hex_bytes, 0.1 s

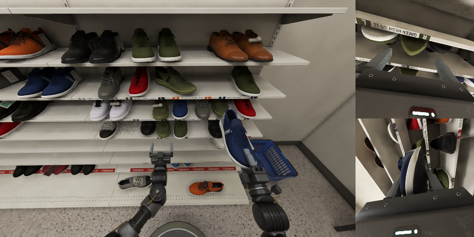R 290 470 281, -3 -10 99, 0 99 10, 55. L -102 642 456, -4 0 100, -100 0 -4, 110. Base. Head 0 42. Camera 1374, 0 67 74, 100 0 0

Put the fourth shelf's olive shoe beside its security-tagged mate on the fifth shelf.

80080080080080080096B8067FA876800800800000800800800800800
